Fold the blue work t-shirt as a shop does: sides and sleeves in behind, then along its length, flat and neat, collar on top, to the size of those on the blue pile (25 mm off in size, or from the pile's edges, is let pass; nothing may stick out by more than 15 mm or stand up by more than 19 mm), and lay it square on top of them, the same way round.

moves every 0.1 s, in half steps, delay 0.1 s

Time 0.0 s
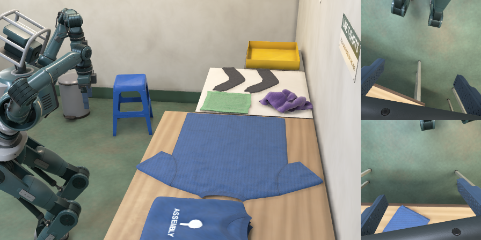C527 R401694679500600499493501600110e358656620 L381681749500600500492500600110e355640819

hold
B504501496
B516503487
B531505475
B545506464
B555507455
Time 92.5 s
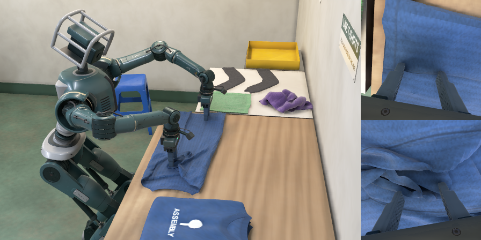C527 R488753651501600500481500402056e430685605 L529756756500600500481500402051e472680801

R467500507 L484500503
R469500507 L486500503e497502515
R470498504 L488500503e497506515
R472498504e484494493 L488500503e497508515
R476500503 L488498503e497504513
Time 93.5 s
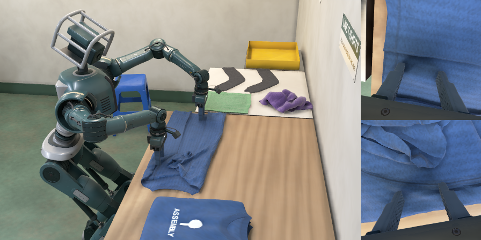C527 R474753654500600500481500402056e422685601 L523756757500600500481500402051e470679807

L500500500
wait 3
R493482504500500500496 L495492503500500500497
R486466509498500500493 L491486504502500500495
R489456515 L485478505
R496456519 L483476506500500500500
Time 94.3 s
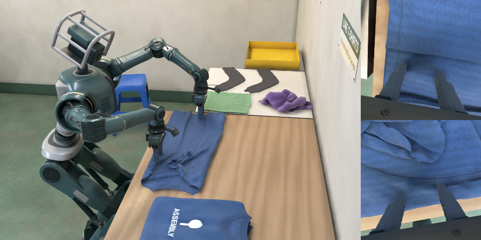C527 R473749654500600500481500402049e421684600 L522754758500600500481500402046e469678808

R504456528 L481474508
R508456537500500500496 L480472511500500500497
R515458548 L480470511
R519460557e541462538 L478470513
R525464568e550462549 L479470515
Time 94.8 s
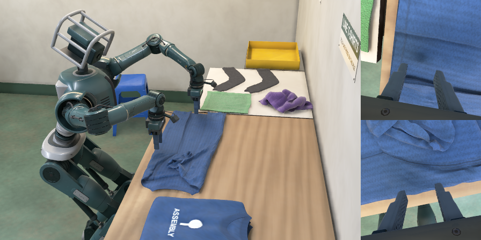C527 R474738663500600500481500402045e426678605 L517747760500600500481500402043e466674813

R529470576502498500497e553466554 L479472515
R533478577 L481474514
R537484574500500500500 L484476512500500500497
R535492568 L486480511
R533496558 L488484511
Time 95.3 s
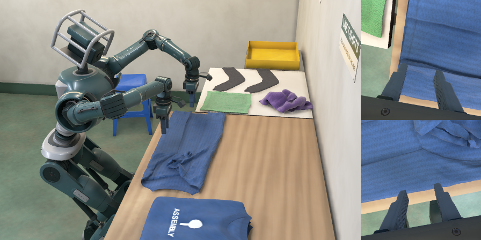C527 R482731681500600500481500402042e440670619 L512740764500600500481500402040e461670818

R520500535502500500500
R507500513
hold
hold
hold
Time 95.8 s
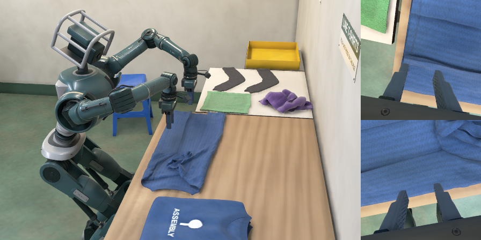C527 R486730690500600500481500402042e445669627 L511738765500600500481500402040e460669820

hold
R502500491500494500500
R502500483500486500500
R503500477500482500500
R503502477500480500500
R503502475500478500500
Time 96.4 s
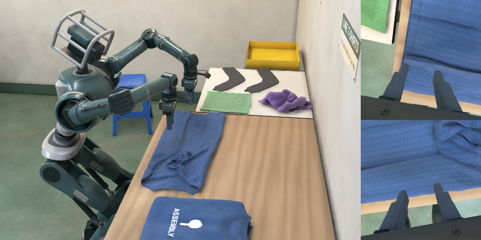C527 R486730687500600500489500401042e444670624 L511738765500600500481500402040e460669820

R502502473500476500500
R503502469500474500500
R503504469500472498500
R503504467500470498500
R503504467500468500500
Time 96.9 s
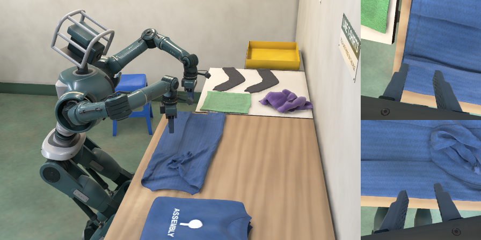C527 R487731679500600500512500401042e441673619 L511738765500600500481500402040e460669820

R503504467500468500500
R503504467500468500500e484506483
R503506465500466498500
R503506465500464498500
R503506467500464500500
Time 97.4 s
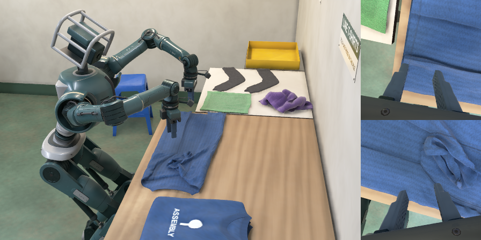C527 R488732670500600500540500408042e437676614 L511738765500600500481500402040e460669820

R501506467498464500500
R501508467498464500500
R501508469500464498500 L498500500
R502508471500464500500
R500508471500464500500
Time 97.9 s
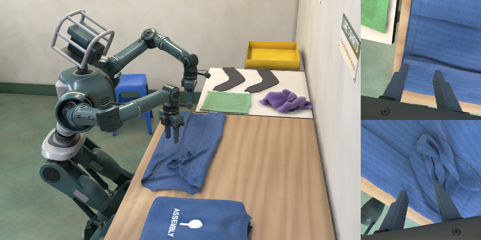C527 R488734662500600500568500426042e434680610 L511738765500600500481500402040e460669820

R500510473500466500500
R498512474500466498500
R499512476500468498500e487508488
R499512478500468500500e488504490
R500512480500470500500
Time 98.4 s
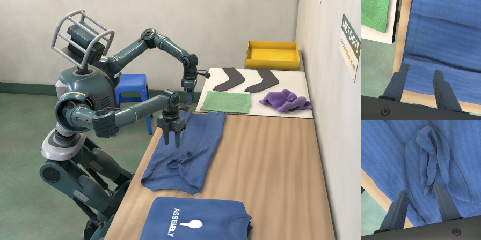C527 R488737655500600500587500451042e431683606 L511738765500600500481500402040e460669820

R500512482500472500500
R499512484500476500500
R499512486500478500500
R499510488500480500500
R500508490500482500500
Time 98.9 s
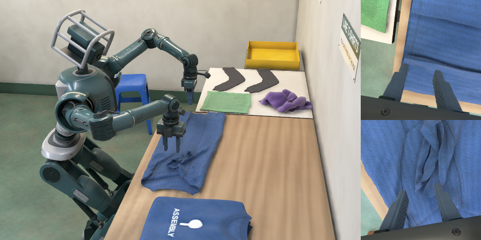C527 R488740650500600500596500473042e428685604 L510738765500600500481500402040e460669820

R501504494
R500502498500496498500
R500500500
R500500500500500500500
hold
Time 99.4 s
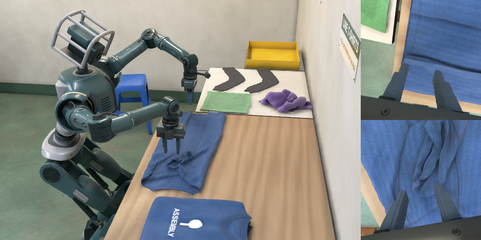C527 R488741649500600500598500482042e427686603 L510738765500600500481500402040e460669820

hold
R500506500
R500512502
R498518502
R498520500
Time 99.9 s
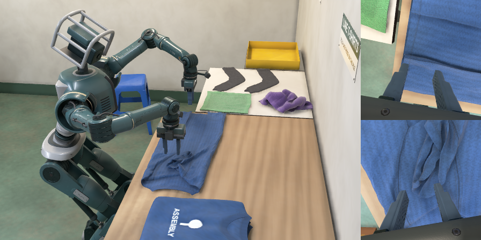C527 R488742649500600500598500481042e428686603 L510738765500600500481500402040e460669820

R498524500
R498526500
R498528502
R498526502
R498524502
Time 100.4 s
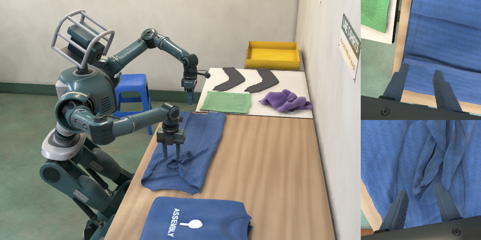C527 R488748649500600500598500481042e428689603 L510738765500600500481500402040e460669820

R498522500
R498520500
R500516500
hold
R500502500
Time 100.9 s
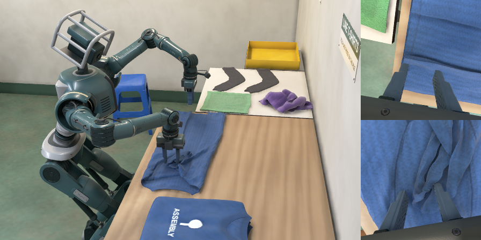C527 R487754650500600500598500481042e428691603 L510738765500600500481500402040e460669820

R500500500500500500491
hold
hold
hold
R500500500500500500492
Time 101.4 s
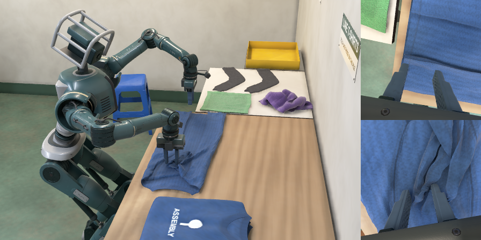C527 R487754650500600500598500481033e428691603 L510738765500600500481500402040e460669820

hold
hold
hold
R500500500500500500493
hold
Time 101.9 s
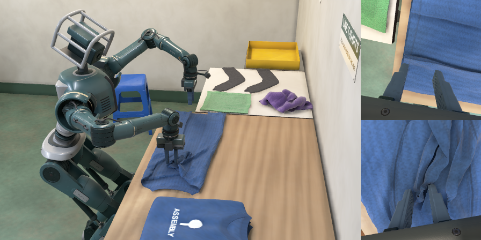C527 R487754650500600500598500481020e428691603 L510738765500600500481500402040e460669820

hold
hold
R500500500500500500493
hold
hold
hold
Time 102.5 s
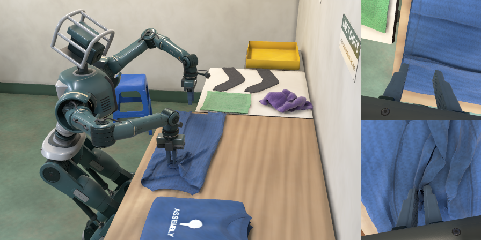C527 R487754650500600500598500481011e428691603 L510738765500600500481500402040e460669820

R500500500500500500497
hold
hold
hold
R500500500500500500495
hold
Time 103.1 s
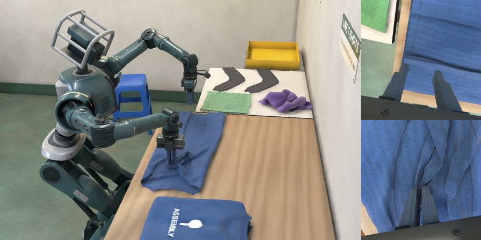C527 R487754650500600500598500481003e428691603 L510738765500600500481500402040e460669820

hold
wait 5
R500492500500500498500
R500484500
R502478500499500496500e494484499
R502476500499500494500
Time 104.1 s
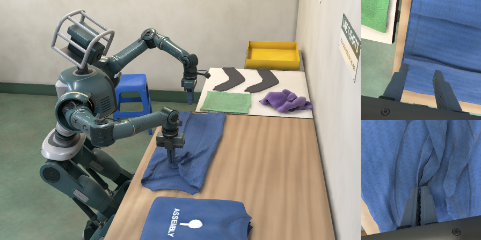C527 R487752650501600500598499481003e428690603 L510738765500600500481500402040e460669820

R504470499499500494500
R505470497499500494500
R509470496499500494500
R509470496498500492500
R513470495498500492500
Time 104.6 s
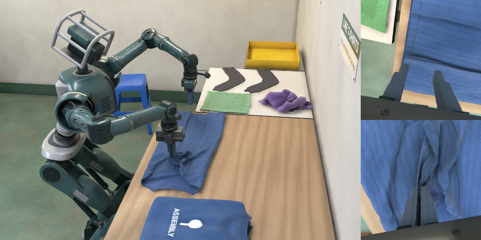C527 R489745649507600499598493481003e426687602 L510738765500600500481500402040e460669820

R515472495499500494500
R519476494499500494500
R519478494499500494500
R517482494499500494500
R514486497499500496500
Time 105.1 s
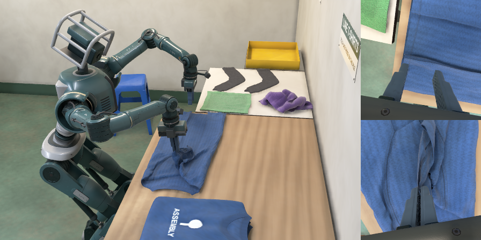C527 R493738647512599498597488481003e426685603 L510738765500600500481500402040e460669820

R508492498
hold
hold
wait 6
R506492499500500498500
R512482497499500496500
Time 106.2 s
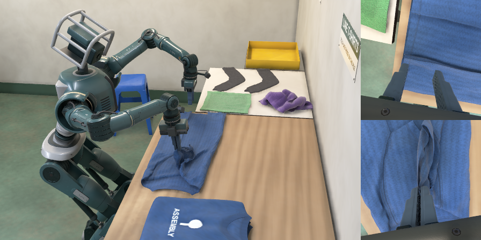C527 R494736647513599497597486481003e427685603 L510738765500600500481500402040e460669820

R515474495499500496500
R515474495499500496500
R517472494499500494500
R520470496499500494500
R523468493499500494500
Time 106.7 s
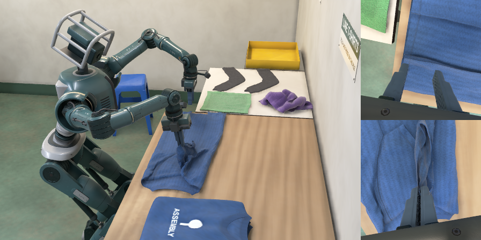C527 R499730646517598497597482481003e428683604 L511738765500600500481500402040e460669820

R525468492499500494500
R527468492499500494500
R527468492499500494500
R531468491498500492500
R533468491498500492500e509482512
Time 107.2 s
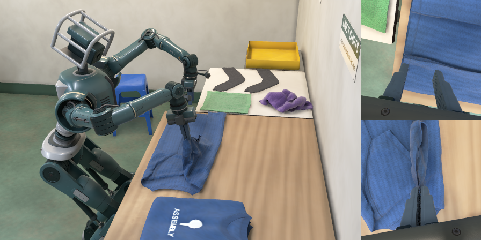C527 R505721644522597496596478482003e430680606 L511738765500600500481500402040e460669820

R535468490498500492500
R537468490498500492500
R541470489498500490500
R543470489498500490500
R543472489498500490500
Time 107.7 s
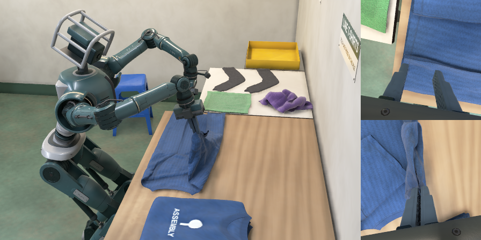C527 R515713641529596494594471482003e433677610 L511738765500600500481500402040e460669820

R543474489498500490500
R543480489498500490500
R545486490498500490500
R543494491498500492500
R543498491498500492500
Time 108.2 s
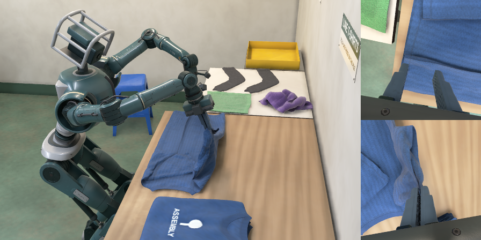C527 R526708639536593493591463483003e438675615 L510738765500600500481500402040e460669820

R541500489498500490500
R539500490498500490500
R537502492500500490500
R537504492498500492500
R535504492498500492500
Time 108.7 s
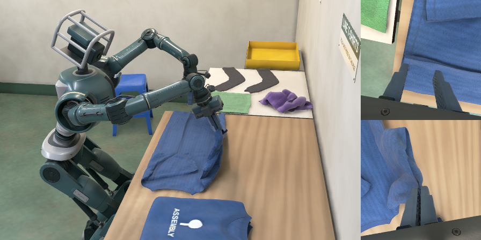C527 R536708636543590492588456483003e442676619 L510738765500600500481500402040e460669820

R533504493498500492500
R529506494499500494500
R527508494499500494500
R525506494499500494500
R521506495
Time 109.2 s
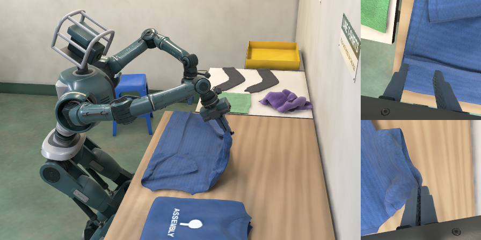C527 R544710635548587491586451484003e446678622 L511738765500600500481500402040e460669820

R514504497499500496500
R504502499500500498500
R500500498
hold
hold
hold
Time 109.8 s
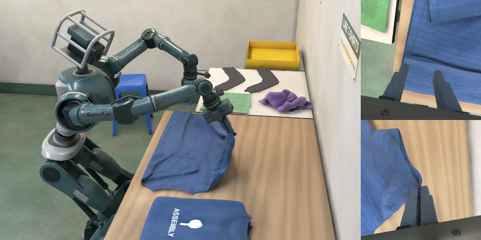C527 R547710634549587491585450484003e448679624 L511738765500600500481500402040e460669820

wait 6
R506500501500500498500
R515502501499500496500
R521506504499500494500
R525508503498500492500
R527510502498500490500
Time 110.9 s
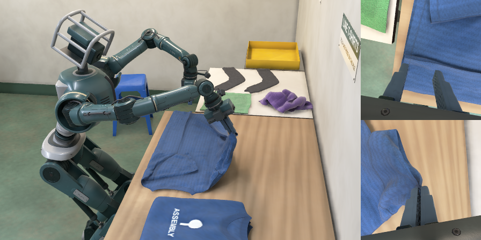C527 R549711634551585490584448484003e449680625 L511738765500600500481500402040e460669820

R529512500498500490500
R533514501500500490500
R533516501500502490500
R533518501498502490500
R533518501498500490500
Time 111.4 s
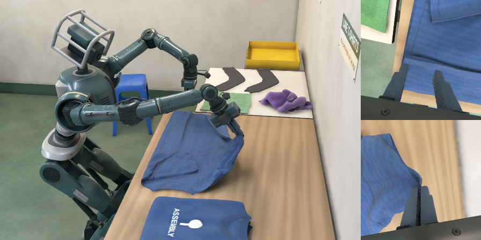C527 R557714635558581489579441485003e452683628 L510738765500600500481500402040e460669820

R533522501498500492500
R531522499498500492500
R526522498498500492500
R524520499498500492500
R520520500499500494500
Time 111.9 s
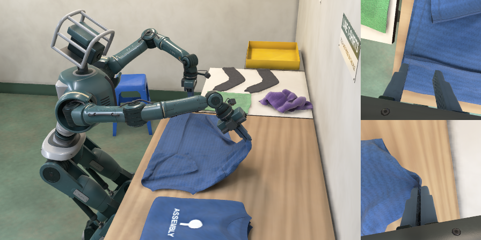C527 R565720635563576488575436486003e456687633 L511738765500600500481500402040e460669820

R516516500499500496500
R510508500
hold
hold
hold
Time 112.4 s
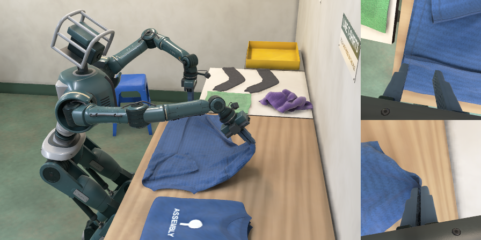C527 R568723635566575487573433486003e458689635 L510738765500600500481500402040e460669820

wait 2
R494494501
R488490501500500502500
R484486501
R482486502501500504500
R480484502501500504500
R478484503501500504500
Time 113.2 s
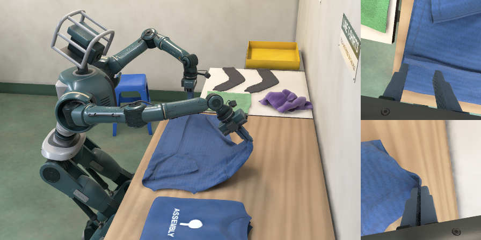C527 R566720635564576488574434486003e456687632 L511738765500600500481500402040e460669820

R478486503501500504500
R476486503501500504500
R474484504501500506500e482480485
R472484504
R472484504501500506500
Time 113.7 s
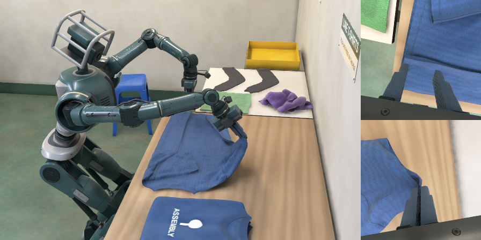C527 R559717636561578488577438485003e452684628 L511738765500600500481500402040e460669820

R470486502501500506500
R468486505501500506500
R466486503501500506500
R464488506501500506500
R464488504501500506500
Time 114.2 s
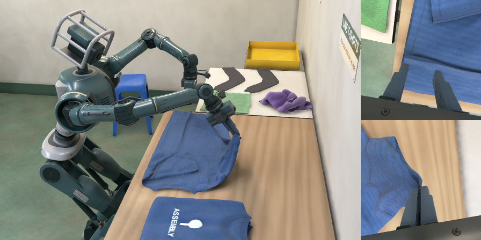C527 R551713637557581489580442485003e448680623 L510738765500600500481500402040e460669820

R464488506501500506500
R462488506501498506500
R460490505501500506500
R456490505501500506500
R454494506502500508500
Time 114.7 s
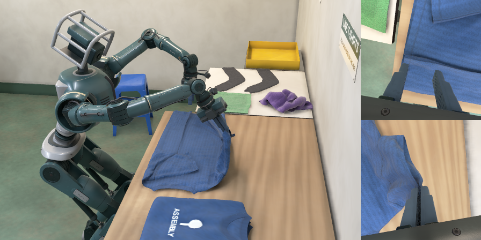C527 R542710638553584490582446484003e443678618 L511738765500600500481500402040e460669820

R454496506502500508500
R450500507
R446504508
R442506507
R440510505
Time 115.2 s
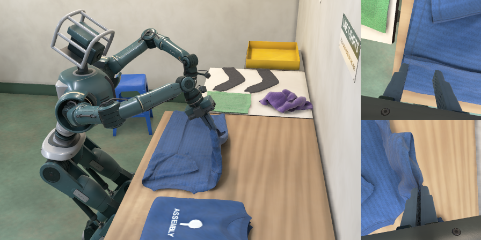C527 R529709640550586490585449484003e435677612 L511738765500600500481500402040e460669820

R442514505e461502472
R444518506
R446520508
R448524507
R452526506500500500500
